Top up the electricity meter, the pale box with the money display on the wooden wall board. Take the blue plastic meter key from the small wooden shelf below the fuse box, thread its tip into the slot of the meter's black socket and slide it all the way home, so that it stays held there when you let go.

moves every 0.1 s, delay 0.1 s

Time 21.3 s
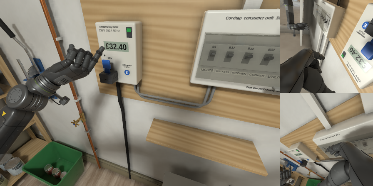C532 R571497293412538530536510593096t515488623i521606624m504606625r487607622l472604602e627550236 L455527351526436572406501535072t515512623i515394624m506457574r490460566l479461560e380602276

hold
hold
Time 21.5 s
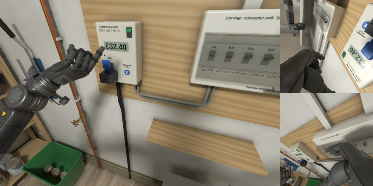C532 R571497293412538530536510593096t515488623i521606624m504606625r487607622l472604602e627550236 L455527351526436572406501535072t515512623i515394624m506457574r490460566l479461560e380602276

hold
hold
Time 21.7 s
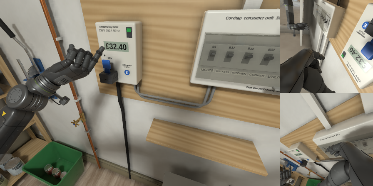C532 R571497293412538530536510593096t515488623i521606624m504606625r487607622l472604602e627550236 L455527351526436572406501535072t515512623i515394624m506457574r490460566l479461560e380602276

done
